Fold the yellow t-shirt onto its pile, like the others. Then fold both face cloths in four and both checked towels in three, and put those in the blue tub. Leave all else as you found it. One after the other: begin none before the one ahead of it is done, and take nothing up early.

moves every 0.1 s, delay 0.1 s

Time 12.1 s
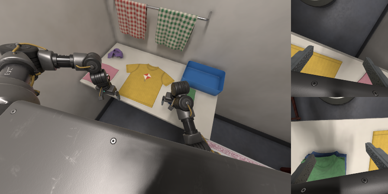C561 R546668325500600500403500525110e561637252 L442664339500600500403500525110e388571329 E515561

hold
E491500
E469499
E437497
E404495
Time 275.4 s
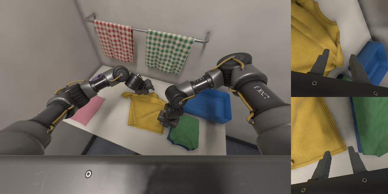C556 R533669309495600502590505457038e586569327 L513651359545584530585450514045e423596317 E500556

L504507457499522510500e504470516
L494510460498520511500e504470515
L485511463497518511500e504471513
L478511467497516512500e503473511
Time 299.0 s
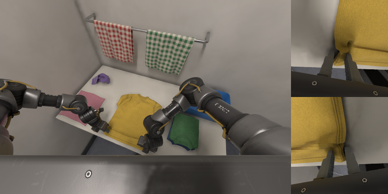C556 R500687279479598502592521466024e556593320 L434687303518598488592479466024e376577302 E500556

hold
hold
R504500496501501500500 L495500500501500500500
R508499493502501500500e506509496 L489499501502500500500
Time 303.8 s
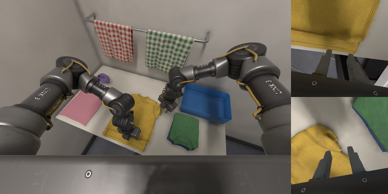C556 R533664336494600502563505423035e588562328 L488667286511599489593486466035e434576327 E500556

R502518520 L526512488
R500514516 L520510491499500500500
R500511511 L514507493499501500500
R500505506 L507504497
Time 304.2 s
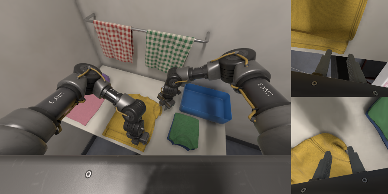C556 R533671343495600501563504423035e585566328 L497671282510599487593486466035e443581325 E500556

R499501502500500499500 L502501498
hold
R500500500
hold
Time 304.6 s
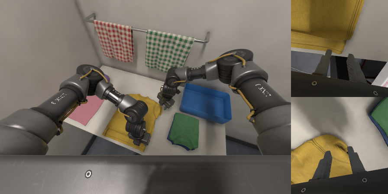C556 R534671343496600501563504423035e584566328 L497671282510599487593486465035e445581325 E500556

R500500499500502500500
R500500498500505500500 L501500499501500501500
R500500496500509500500
R500500496500511500500e500501500 L501501498502500501500
R499501496500513500500e499501500 L500501498502499501500
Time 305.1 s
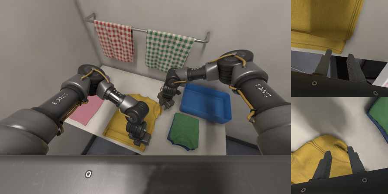C556 R534671342496600502556504417035e585567328 L498671282509599488593487465035e447581325 E500556

R499501495499515499500 L501502497502500502500
R499502495499515499500 L501502497502500502500
R499502496500514500500 L501503497502500502500
R500503496500515500500 L501503498502500502500
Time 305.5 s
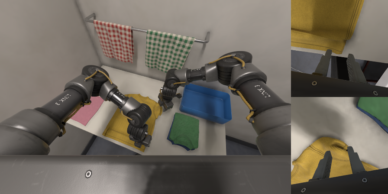C556 R533672340497600502537503407035e585569328 L498672280507599491593491465035e451582324 E500556

R499503496499515499500 L501504498503500501500
R499504497499515499500 L500505498503500501500
R499505497499515499500 L500505497502500502500
R499505497500514500500 L500506498502500502500
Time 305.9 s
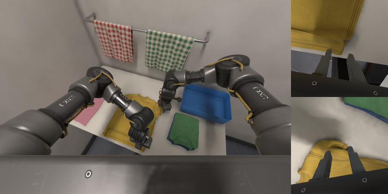C556 R533674339499600501514501401035e584572327 L498674280504600495594494465035e455583323 E500556

R499506496500514500500 L501506497502500501500
R500506497499515499500 L501507497502500501500
R499507497499515499500 L500508498502499502500e512503495
R498508498500514499500 L500509498502499502500
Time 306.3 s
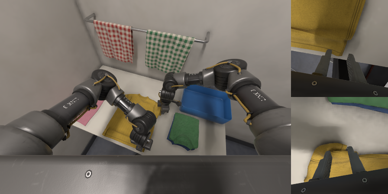C556 R533676338500600501492501400035e584576326 L498677278502600498594497465035e459585321 E500556

R499510498500513500500 L501510498502500501500
R500516498500510500500 L500515498
R500521498500505500500 L500519498
R499521499500502500500e493512497 L500518499e494519492
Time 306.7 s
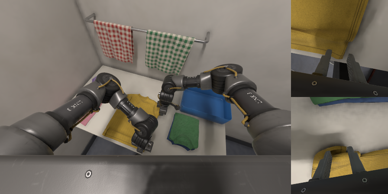C556 R532682337500600500476500403035e582582324 L499683278500600500594500465035e460590319 E500556

R499518499500502500500e494509498 L499515499e491521491
R499510499 L499508499e493513494
Le498505497
hold
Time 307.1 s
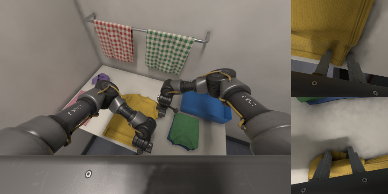C556 R532688336500600500473500404035e581584324 L499688277500600500594500465035e458595316 E500556

L500501500
L500501500500500500500
hold
hold
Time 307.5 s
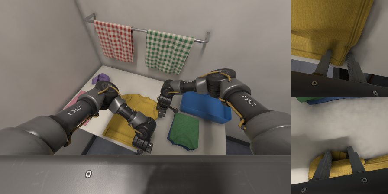C556 R532688337500600501473501404035e581584324 L499688277500600500594500465035e458595316 E500556

hold
R500501500
hold
R500502500 L500501500
hold
L500502500
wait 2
R500502500499500500494 L500501500500500500493
R500502501 L499501501
R501501502500500500488 L498502501500500500491
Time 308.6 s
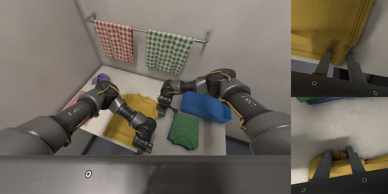C556 R532688337500600501473501404029e581584324 L499688277500600500594500465028e458595316 E500556

R501502502 L498501501
R501502502499499500495 L498501501500500500495
R501502502 L497502501
R501502502500500500494 L497502502500500499494
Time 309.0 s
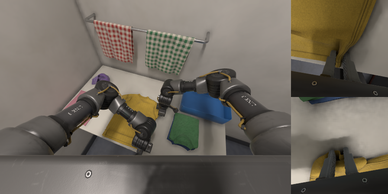C556 R532688338500600500474500403018e580584324 L498688278500600501594501465017e457595317 E500556

R501502503 L497501502
R501502502500500500496 L497502502499500500497
R501502503
R501502502499500500495 L498502502500500500495
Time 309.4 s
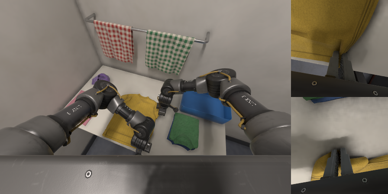C556 R532688339500600501474501404007e581584324 L497688278500600500594500465006e455595317 E500556

R501502503 L497502502
R501502502 L497502501
R501502502 L497502501
hold
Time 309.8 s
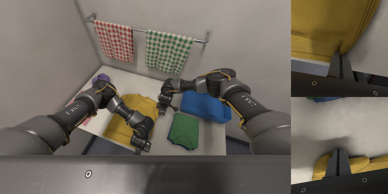C556 R533688339500600500474500404003e581584324 L496688278500600500594500465003e455595317 E500556

hold
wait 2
R502500500500498499500 L500501500
R504499500500495499500 L500500500
R505496501500491500500 L499498499
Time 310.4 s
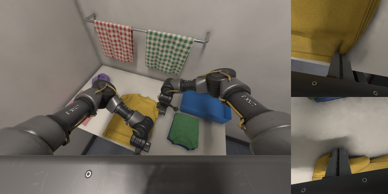C556 R533688339500600500476500403003e581583324 L496688278500600500594500465003e455595317 E500556

R505494501500488500500 L499497498
R506492500500487500500 L500496497
R507492500500486500500 L500496496
R507492501500485500500 L500496496
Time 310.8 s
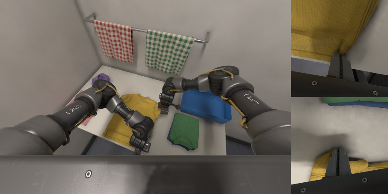C556 R536685340500600501493501400003e584580325 L495687277500600500594500465003e455595317 E500556

R507493501499485499500 L499496497
R506493502499485499500 L499497497
R506494502500485500500 L499498497
R506494502500485500500 L499498496
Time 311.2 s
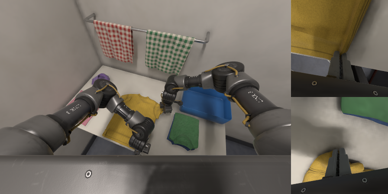C556 R538683340501600500516500401003e585576326 L495685276500600500594500465003e456594317 E500556

R506494503500485500500 L499498496
R506494503500485500500e501489503 L498498497
R506495503500485500500e501488503 L498498497
R505495504500485500500 L498498497
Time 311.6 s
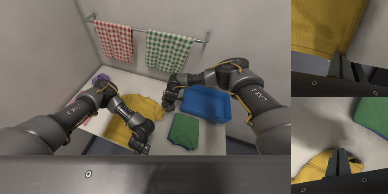C556 R541680341501600500538500407003e586572327 L494684275500600500594500465003e456594317 E500556

R505495504500486500500 L498498497
R506495504500486500500 L499498497
R506496504500485500500 L499499496
R505497505500486500500 L498500496
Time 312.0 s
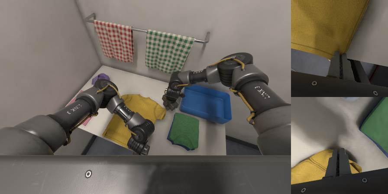C556 R544678343501600500557500418003e587568327 L494684273500600500594500465003e457594317 E500556

R504497505500488500500 L498500497
R503498503500491500500 L498499498
R503499502500493500500
Re503502499 L500500499
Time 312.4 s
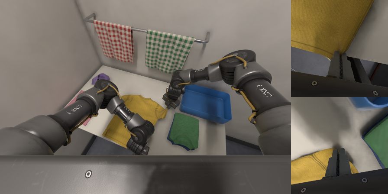C556 R545677345500600500570500429002e588567328 L493683272500600500594500465003e457594317 E500556

R500499501501499500500
R500500500
hold
hold
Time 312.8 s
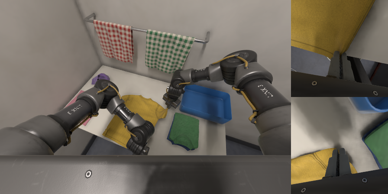C556 R545677345500600501571500430002e588567327 L493683272500600500594500465003e457594317 E500556

hold
R497495501500498500500 L499499500
R494489503500497500500 L498498500
R489483505501495499500 L498496500
R484479506502494499500 L497495500
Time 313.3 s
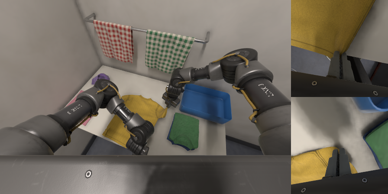C556 R543673346501600501574501433002e586564328 L493682272500600500594500465003e457594317 E500556

R480478507502493499500 L496495501
R478480509502492499500 L495495501
R476484509503491499500 L495495501
R474488510504491499500 L494496502
